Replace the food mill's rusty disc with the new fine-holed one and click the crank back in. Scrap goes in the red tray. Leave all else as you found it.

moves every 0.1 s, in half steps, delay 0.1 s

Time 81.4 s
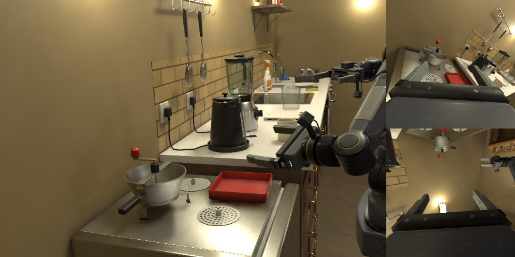C513 R615540586410507456544504410110e741536587 L538563473434507575566458563110e624515473

hold
R500496500 L500496500
R500486500e500486500 L500486500e500486500
R502472500e500472500 L500472500e500472500
R502460500e500462500 L502460500e500460500
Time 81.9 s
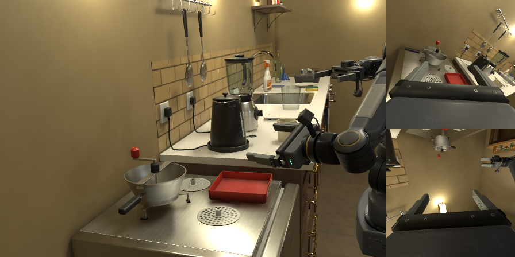C513 R615537586410507456544504410110e741535587 L538561473434507575566458563110e624514473

R500452500e500458500 L502452500e504458503
R500448500e498456498 L500448500e506456503
R500454500e500458498 L500454500e502458502
R500460500e500460500 L500458500e500460500
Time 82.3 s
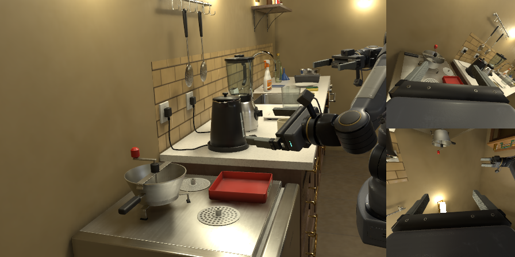C513 R615527586411507456544504411110e741526587 L538551473434507575566458563110e625505474

R502460500e500460500 L502458500e500460500
R502458500e500458500 L502458500e500458500
R502458502e500458500 L500460500e498458500
R500460502e500458502 L500460500e498458500
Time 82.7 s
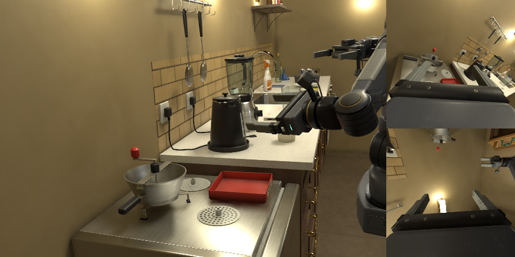C513 R615518586411507456544504411110e741517587 L538542473434507575566458563110e625497474

R500460500e500460502 L500460500e500460500
R500460500e500460500 L502458502e502460500
R502460500e500460500 L502458500e500460500
R502460500e500460500 L500460500e500458500
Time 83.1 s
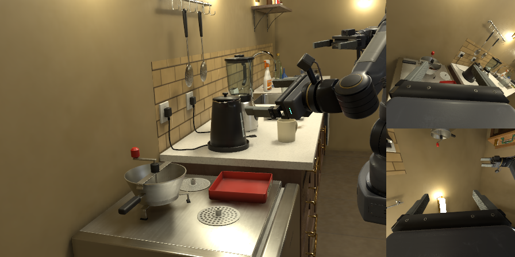C513 R615509586411507456544504410110e741508587 L538533473434507575566458563110e625488474

R500464500e500458500 L500464500e496460497
R500476500e500464502 L500476500e493464495
R500490500 Le495482495
L500498500
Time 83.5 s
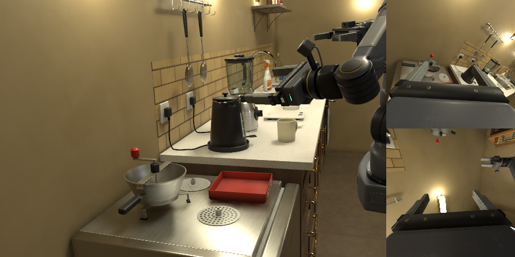C513 R615503586411507456544504410110e741499587 L538527473434507575566458563110e624479473

hold
hold
hold
hold
B501506503
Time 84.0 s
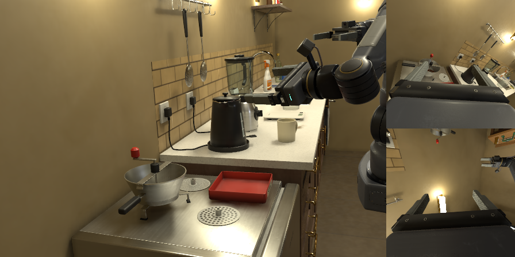C513 R615503586411507456544504410110e741499587 L538527473434507575566458563110e624479473

B503517507
B504529512
B506539516
B507549520
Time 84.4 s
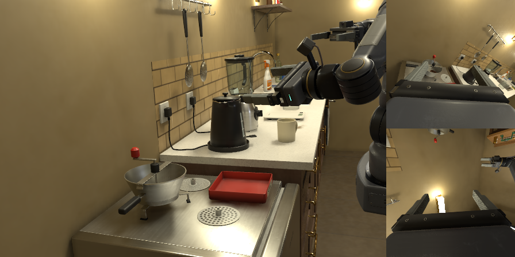C513 R610503581411507454546504411110e736499583 L535527466432507573565459564110e621479467

L498500498 B508555522
B508562525
B508563527
B509565528
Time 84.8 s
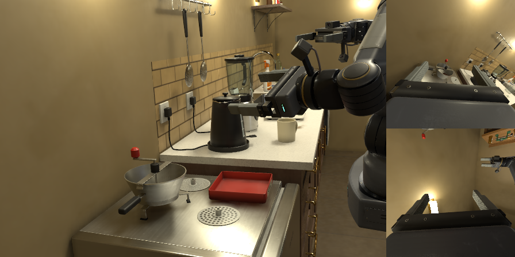C513 R591503558415507448552504415110e717499570 L524527439428507569560458568110e610479446

B509564527
R500500500 B508560524
B507555523
B507547520
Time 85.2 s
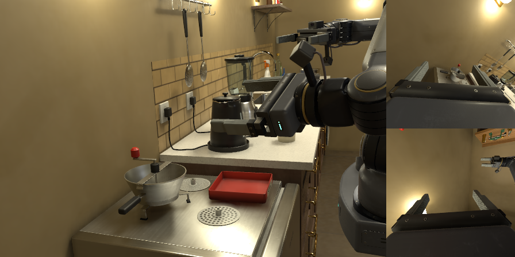C513 R570503530419507442559504419110e695499552 L513527405422507563555458573110e599479420

B506537516
B504527511
B502514506
hold
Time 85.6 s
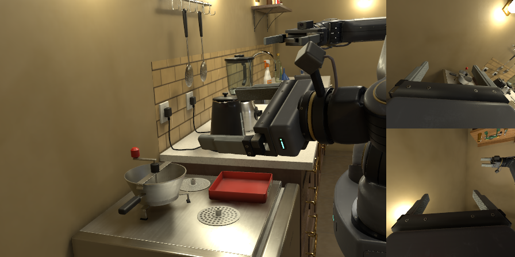C513 R559503511422507438563504422110e683499540 L508527384419507559551458575110e593479404

hold
hold
hold
hold
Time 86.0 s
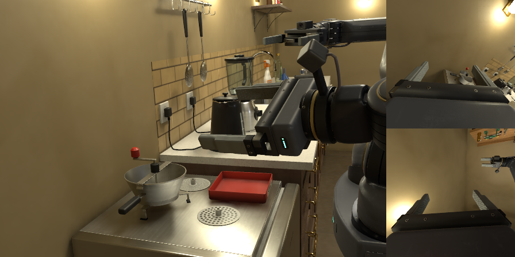C513 R559503511422507438563504422110e682499539 L509527384419507558551458575110e593479403

L500500500
hold
hold
R491510507506500500460 L496506520496502498460
R479522513514498502460 L489512543493504497460
